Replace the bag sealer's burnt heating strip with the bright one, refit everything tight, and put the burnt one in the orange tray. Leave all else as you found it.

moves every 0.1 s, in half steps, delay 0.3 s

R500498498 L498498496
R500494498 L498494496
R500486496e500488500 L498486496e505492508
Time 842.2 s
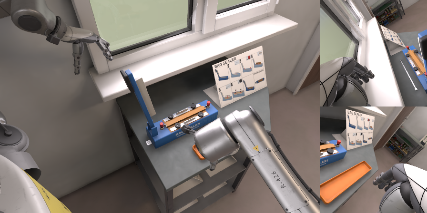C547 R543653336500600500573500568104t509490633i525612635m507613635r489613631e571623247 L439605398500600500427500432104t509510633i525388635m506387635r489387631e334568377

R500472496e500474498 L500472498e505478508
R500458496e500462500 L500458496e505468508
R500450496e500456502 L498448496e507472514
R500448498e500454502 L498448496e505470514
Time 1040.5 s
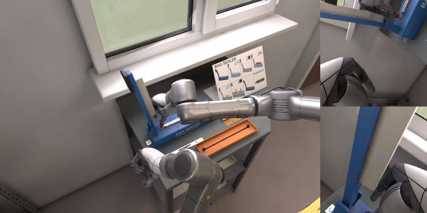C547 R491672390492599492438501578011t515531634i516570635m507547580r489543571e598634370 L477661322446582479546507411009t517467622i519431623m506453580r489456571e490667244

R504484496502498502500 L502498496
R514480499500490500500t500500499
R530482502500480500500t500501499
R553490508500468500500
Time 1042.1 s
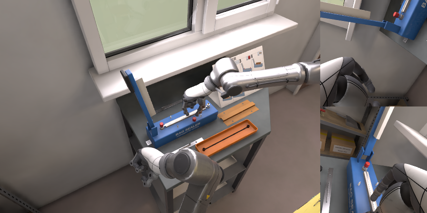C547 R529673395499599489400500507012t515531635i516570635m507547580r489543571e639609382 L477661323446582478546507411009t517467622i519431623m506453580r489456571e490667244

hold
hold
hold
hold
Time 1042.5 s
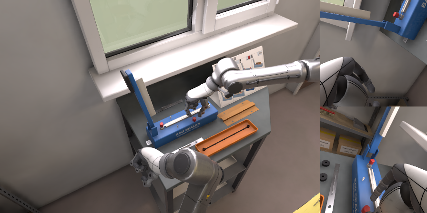C547 R530674395500599489400500504012t515531635i516570635m507547580r489543571e639609382 L477661323446582479546507411009t517467622i519431623m506453580r489456571e490667244

R498500498
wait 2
R500498496
hold
Rt500499499i500501500
R500508498502498502500i500502500
R500518496
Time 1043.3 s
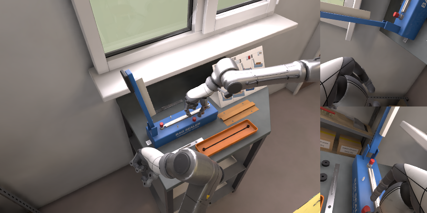C547 R529674395500599489400500504012t515531635i516570635m507547580r489543571e639609382 L477661323446582478546507411009t517467622i519431623m506453580r489456571e490667244

R500522496t500499500
R500518498
R500512498
R500506498
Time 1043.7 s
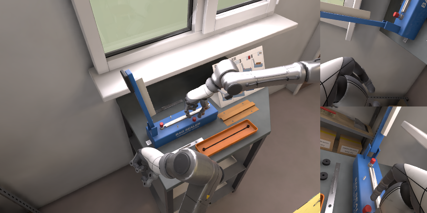C547 R529677395499599490400500503014t515530634i517572635m507547580r489543571e639611381 L477661323446582478546507411009t517467622i519431623m506453580r489456571e490667244

hold
hold
R498498496
hold
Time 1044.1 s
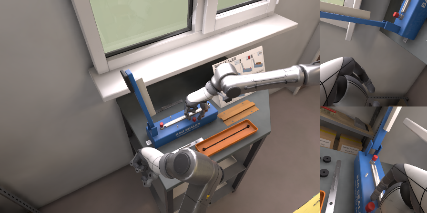C547 R530680395499599490400500503014t515529634i517572635m507547580r489543571e639612381 L477661323446582479546507411009t517467622i519431623m506453580r489456571e490667244

Rt500501500i500499500
R500498498t501504500i500496500
hold
Rt501504500i500496500
Rt500503500i500496500
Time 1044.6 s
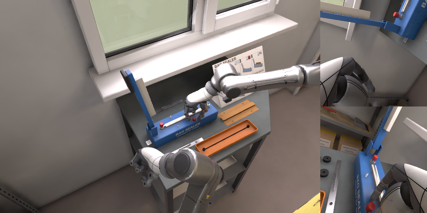C547 R529680395499599490400499503013t515530634i517572635m507547580r489543571e638612381 L477661323446582478546507411009t517467622i519431623m506453580r489456571e490667244

Rt500503500i500496500
Rt500503500i500495500
Rt500503500i500495500
Rt500503499i501496499
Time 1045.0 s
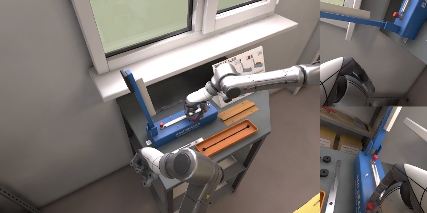C547 R529680395499599490400499503006t516535634i517566635m507547580r489543571e638612381 L477661323446582478546507411009t517467622i519431623m506453580r489456571e490667244

Rt501509497i502491496m500500497r500501498
Rt502516495i503485494r500500497
Rt501516494m500500496r500500497
Rt501516495i502486495m500500497r500500497
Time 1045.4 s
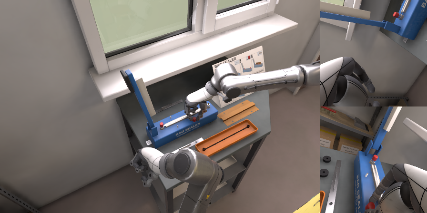C547 R529680395499599490400499503004t516535634i517564636m507547580r489543571e638612381 L477661323446582479546507411009t517467622i519431623m506453580r489456571e490667244

Rt501516495i502485495m500500497r500500497
R500496498t501515495m500500497r500500497
R500488498t501515495m500500497r500501497
R500482498t501515495i502485494m500500497r500501497
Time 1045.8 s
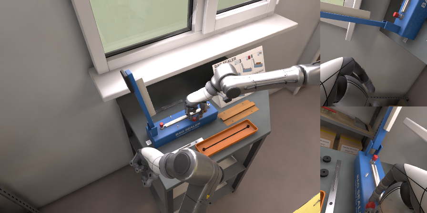C547 R529680395499599490400499503002t516537634i518563635m507547575r489544566e638612381 L477661323446582478546507411009t517467622i519431623m506453580r489456571e490667244

R506476504t501515495m500500497r500501497
R517474515500502500500t501515495m500500497
R532472532t501515495m500500497r500501498
R543474543500504500500t501515495m500501498
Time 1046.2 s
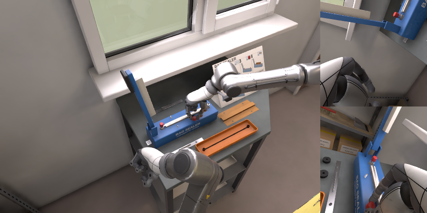C547 R530677396499599490400499503002t516537634i517563635m507547571r489545562e639610381 L477661323446582478546507411009t517467622i519431623m506453580r489456571e490667244

R550476551t501515495m500501498r500502499
R550480549500504498500t501515495
R543484541500504498500t501515495
R535488536t501515495
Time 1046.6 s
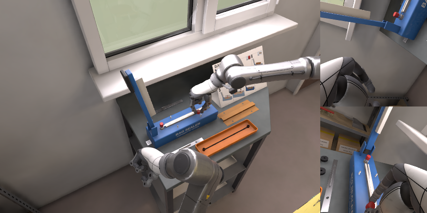C547 R538672404499599490400499505003t516537634i517563635m507548568r489546560e645604382 L477661323446582479546507411009t517467622i519431623m506453580r489456571e490667244

R526494524500502500500t501515495
R517500517t501515495
R511504509t501515495
R506504504t502515495
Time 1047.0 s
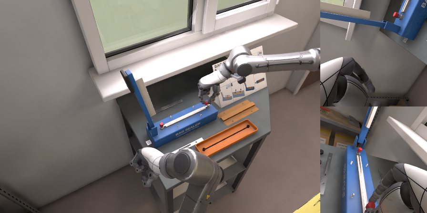C547 R546670412499599490400500507003t516537634i517563635m507549567r489547560e649600382 L477661323446582478546507411009t517467622i519431623m506453580r489456571e490667244

R502502500t502515495
R500500498t502515495
Rt502515495
hold
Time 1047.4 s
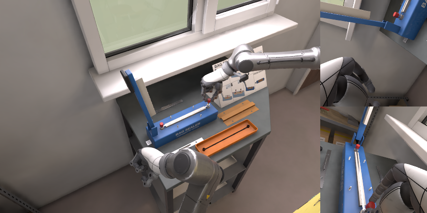C547 R548671414499599490400500508003t516537634i517563635m507549567r489547560e649600381 L477661323446582478546507411009t517467622i519431623m506453580r489456571e490667244

hold
R500504498
R500510498
R500512498
R500508496
R500506496
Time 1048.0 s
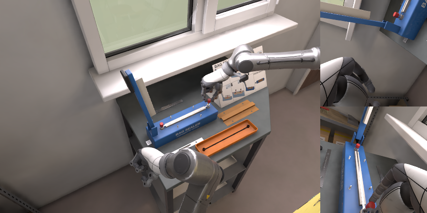C547 R548672414499599490400500508003t516537634i517563635m507549567r489547560e649601381 L477661323446582478546507411009t517467622i519431623m506453580r489456571e490667244

R500504498
R500502498
hold
hold
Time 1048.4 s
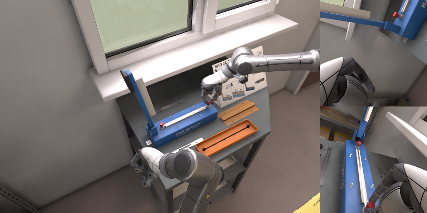C547 R548674414499599490400500508003t516537634i517563635m507549567r489547560e649602381 L477661323446582478546507411009t517467622i519431623m506453580r489456571e490667244

hold
R500500498t501508498i501493498
R500502498t500499500i500499500
Ri500501500
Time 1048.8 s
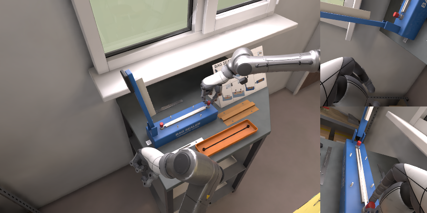C547 R548674414499599490400500508003t516537634i517563635m507549567r489547560e649602381 L477661323446582478546507411009t517467622i519431623m506453580r489456571e490667244

R500500498
Rt500499500
Ri500501500
R500490498t500496500i500503500
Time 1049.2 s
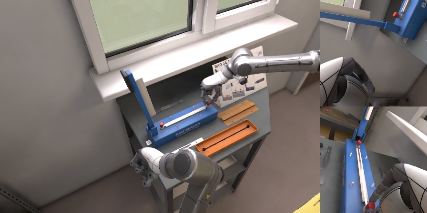C547 R548675414499599490400500508005t516535634i517565635m507549567r489547560e649602381 L477661323446582478546507411009t517467622i519431623m506453580r489456571e490667244

R500482496t500497500
R496474496i500503500m500500501r500499501e498484506
R492474497i499502500m500499505r500498505
R482480499t500499500i499502500m500499506r500497507
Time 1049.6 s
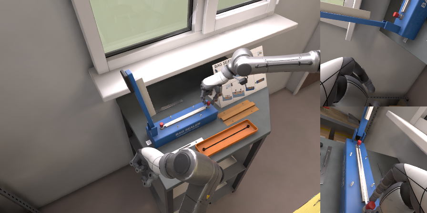C547 R548674414499599490400500508010t516532634i517568635m507549567r489547560e649601381 L477661323446582478546507411009t517467622i519431623m506453580r489456571e490667244

R474490502r500498507
R476496502m500497505r500499506
R484502499m499498505
R492504497
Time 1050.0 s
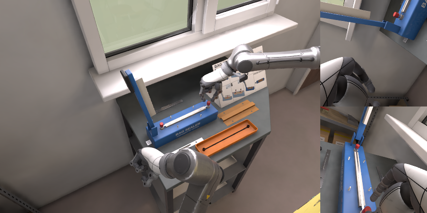C547 R544670415499599490400500508011t515531634i516571635m507547573r489544567e647600383 L477661323446582478546507411009t517467622i519431623m506453580r489456571e490667244

R498506496r500500501
R500510498m500501502
R500516498
R500522498t500499501
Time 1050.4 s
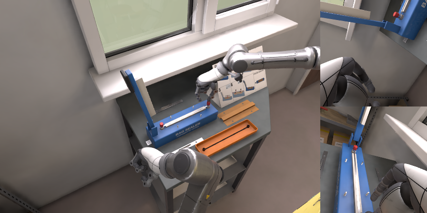C547 R542671415499599490400500508011t515531634i516571635m507545577r489544571e645601383 L477661323446582478546507411009t517467622i519431623m506453580r489456571e490667244

R498528498m500501501
R496532498m500501501
R496534498m500501501
R504536498
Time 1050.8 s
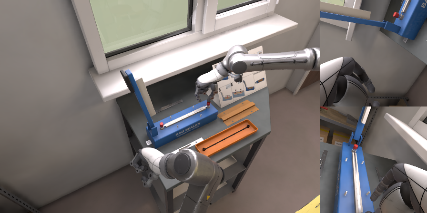C547 R542672415499600490400500508012t515531634i516571635m507546579r489544571e644602383 L477660322446582479546507411009t517467622i519431623m506453580r489456571e490667244

R512536497
R510536497t500501501
R502534498t500500502
hold
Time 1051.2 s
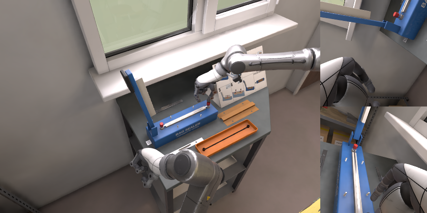C547 R542672415501600490400501508012t515530634i516571635m507547580r489544571e643602383 L477661322446582479546507411009t517467622i519431623m506453580r489456571e490667244

Rt500499502
R502536498
hold
R504534498
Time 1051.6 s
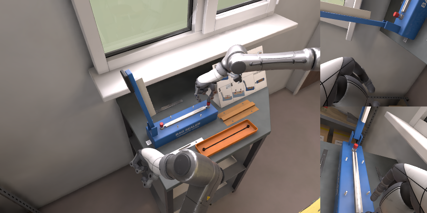C547 R542671415501600490400502508012t515531635i516571635m507547580r489544571e643602383 L477661322446582479546507411009t517467622i519431623m506453580r489456571e490667244

R504522498
R504510498t500499500
R502504498
R502498498
R502490498500500504500
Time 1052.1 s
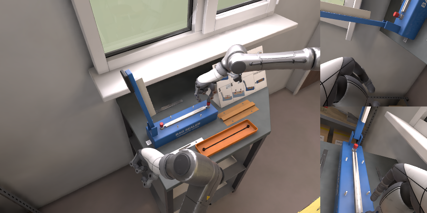C547 R542671415501599490400502508011t515531635i516571635m507547580r489544571e644601383 L477661322446582479546507411009t517467622i519431623m506453580r489456571e490667244

R502484496
R500486496
R500492496
hold
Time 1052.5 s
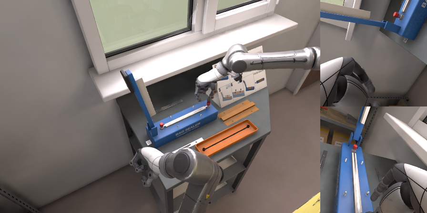C547 R542670415499599490400500508012t515530635i516571635m507547580r489544571e645601383 L477661323446582478546507411009t517467622i519431623m506453580r489456571e490667244

hold
hold
Rt499496501i500506502m500500505
Rt497484502i501518503m499504523
Rt495470500i504529501m497528545
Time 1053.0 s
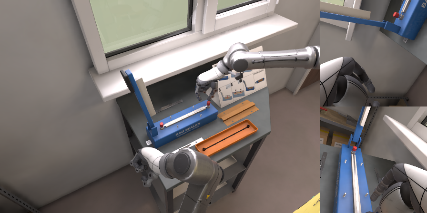C547 R542669415499599490400500508012t515530635i516571635m507547580r489544571e645600383 L477661323446582478546507411009t517467622i519431623m506453580r489456571e490667244

Rt495467498i508532498m497556547
Rt496476496i507523496m500554528
Ri505511497m503538508
Rm503517500
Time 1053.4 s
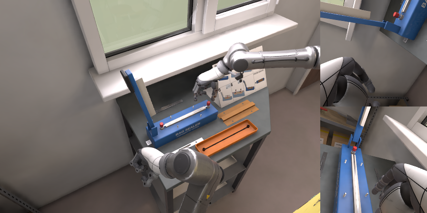C547 R542669415499599490400500508083t510498635i522606637m504587633r489544571e645600383 L477661323446582478546507411009t517467622i519431623m506453580r489456571e490667244

hold
Rt501504501i501503499m500497500
R506494498502506500500t501508501i501500499m500492500
R514492497502512500500t502511501i500496499m500489500
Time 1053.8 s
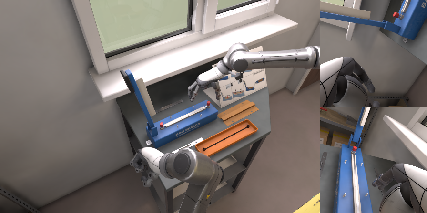C547 R542669415499599490400500508103t509490633i525608636m507612635r489544571e645600383 L477661323446582478546507411009t517467622i519431623m506453580r489456571e490667244

R524496496502516500500t502511500i500494499m500489500
R536504499502522500500t502510500m500489500
R546514501504528498500t502510500i500495499m500490500
R554522500504534498500t502510500i500493500m500490500
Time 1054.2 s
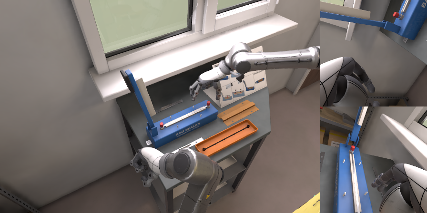C547 R545669415498600491401500515083t511502634i525602636m507601635r489544571e649600382 L477661323446582478546507411009t517467622i519431623m506453580r489456571e490667244

R558526500504538500500t502511500i500490500m500489500
R562528500504540500500t502510500i500489500m500489500
R566530499504542498500t501509500i500489500m500489500
R566528499506542498500t501509500i500490500m500495500
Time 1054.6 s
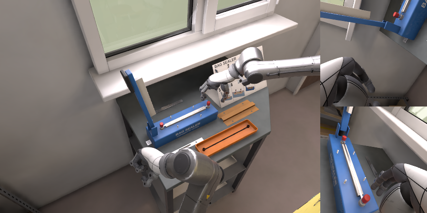C547 R556673416497600493407500538059t513515634i525594636m507587635r489544571e659602375 L477661323446582478546507411009t517467622i519431623m506453580r489456571e490667244

R564528500506542498500t501507500i500490500m500495500
R562528500506540498500t500502500i500495500m500496500
R556524500504536498500t500502500i500494500
R550522498504532498500t500503499i500497499m500498499
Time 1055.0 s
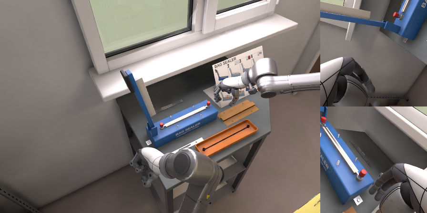C547 R570679416497600497423499564037t515526634i525580636m507577635r489544571e669610365 L477661323446582478546507411009t517467622i519431623m506453580r489456571e490667244

R540520499504528498500t501512497i500493498m500495498r500500498
R534518500504524498500t500500501i500499500m500500501r500500501
R526516500502518498500t500503500i500498500m500498500r500500499
R520514499502514500500t499494501i500502501m500502501r500500501
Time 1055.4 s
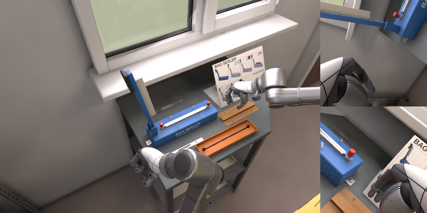C547 R581684417498600500441498580026t515531633i525573635m507572634r489544571e674616356 L477661323446582478546507411009t517467622i519431623m506453580r489456571e490667244

R514512499502512500500e499512490
R508510497502510498500
R504508498502506498500
R502506498500504500500
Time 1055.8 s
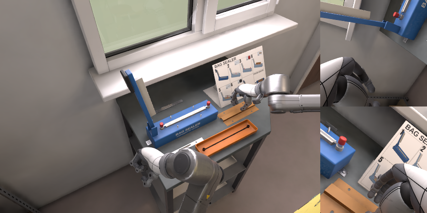C547 R586687417498600502451497587028t515529634i525573635m507573635r489544571e675620352 L477661323446582478546507411009t517467622i519431623m506453580r489456571e490667244

hold
hold
hold
hold
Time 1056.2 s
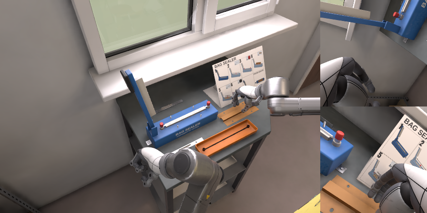C547 R586689417498600502454497588030t515527634i525574635m507573635r489544571e675621352 L477661323446582478546507411009t517467622i519431623m506453580r489456571e490667243

hold
hold
R500496498
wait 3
R498510498502498500500
R498520498502496500500
R500524498
R500520498
R500514498
